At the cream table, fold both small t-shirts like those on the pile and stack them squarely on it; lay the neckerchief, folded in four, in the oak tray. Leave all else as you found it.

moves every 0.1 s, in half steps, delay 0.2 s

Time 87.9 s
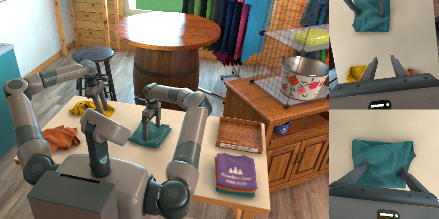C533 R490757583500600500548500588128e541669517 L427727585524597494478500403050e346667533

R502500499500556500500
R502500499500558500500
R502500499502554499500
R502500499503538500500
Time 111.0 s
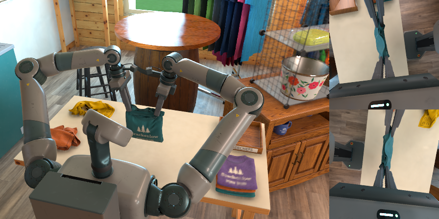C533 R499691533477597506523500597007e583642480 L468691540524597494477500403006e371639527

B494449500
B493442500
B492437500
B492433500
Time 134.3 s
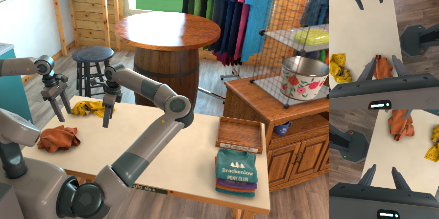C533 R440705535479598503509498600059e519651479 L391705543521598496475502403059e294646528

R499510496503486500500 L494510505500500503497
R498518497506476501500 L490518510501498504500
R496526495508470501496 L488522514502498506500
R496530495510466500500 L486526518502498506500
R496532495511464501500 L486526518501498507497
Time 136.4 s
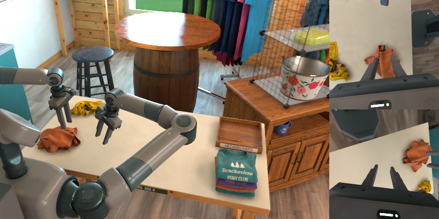C533 R429733536467594509427468561046e524676486 L384728557504600499477500403046e299654535

R453534508512472506500 L496526511
R463526508511478504500 L499518508502500503500
R478514504 L501510504
R490506500 L500502500501500502500
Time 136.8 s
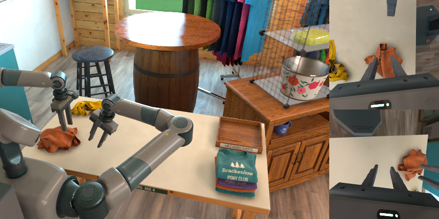C533 R421740538461591509418461542046e521682490 L383733560501600499477500403046e301656537

hold
hold
R500498497
hold
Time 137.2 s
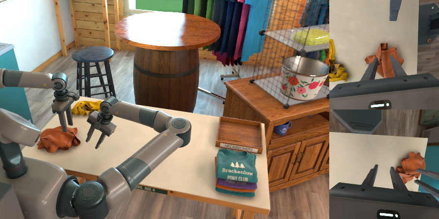C533 R418742539459591510417458537046e520684492 L383734561500600500477500403046e302657537

hold
hold
R500496497
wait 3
R521494494 L511506491500500500496
R543490490 L524516482500500500491
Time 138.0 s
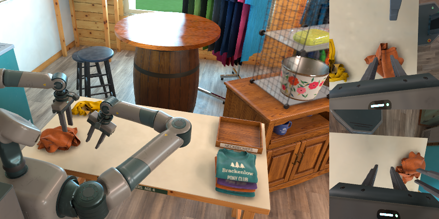C533 R418742539459591510417458537046e520684492 L383734561500600500477500403046e302657537

R571484483 L539528472
R587480478500498500500 L545536467500500500496
R593478476e557500433 L542542470
R588478477 L530542477
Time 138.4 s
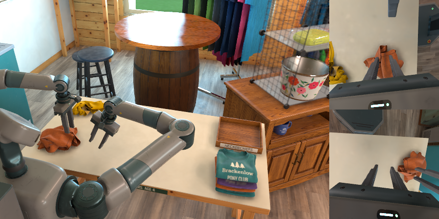C533 R424740537459591510417458537046e525684487 L386737559500600500478500403037e305657538

R581480480 L516540485
R572482482 L505538494e512516509
R566484484 L498536497
R559486485 L496536498
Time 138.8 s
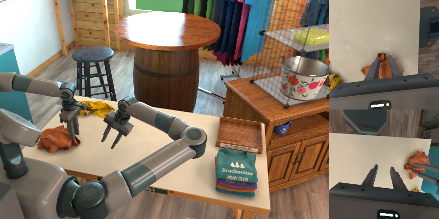C533 R440737534459590510417458536046e535685475 L393744554500600500477500403033e310660541

R553490487 L496534498
R546494487 L497534500
R541498488 L497532500
R537498489 L496530498
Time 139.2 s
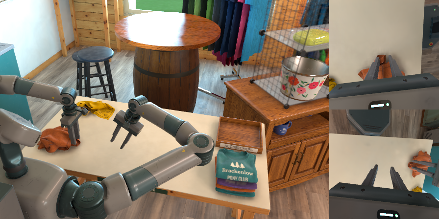C533 R451735531459591510417458536046e540686467 L393751554500600500477500403033e311663542

R528498491 L496524498
R519498495 L497518500
R509500495
hold
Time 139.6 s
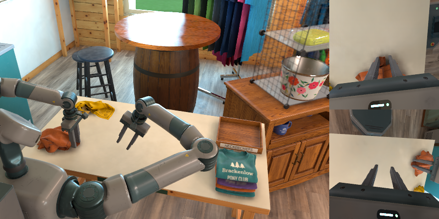C533 R458734530459591509417458536046e543687462 L392757554500600500477500403033e311666543

hold
R499498498500500500500
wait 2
L499502498
hold
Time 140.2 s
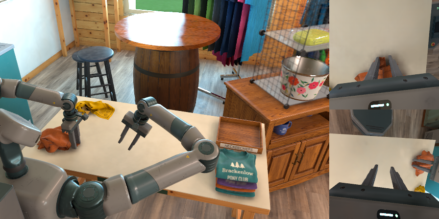C533 R460735529459591509417458536046e544687461 L392758554500600500477500403033e311667543

L499506498
L499504498
L499506498
L499506498500498500492
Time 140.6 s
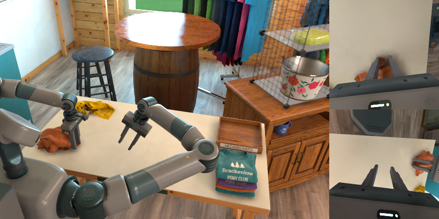C533 R460734529459591509417458536046e544687461 L392759554500600500477500403033e311667543

hold
L497504500500500500492
L498504501
L498504501498500501497
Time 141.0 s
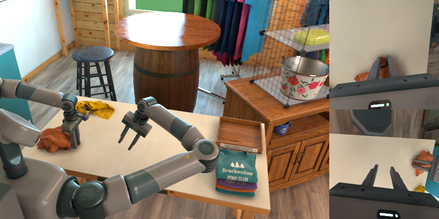C533 R460734529459591509417458536046e544687461 L392759555500600501478501402020e311667543

L498504501
L498504501499500498493
hold
L498504501499500498497
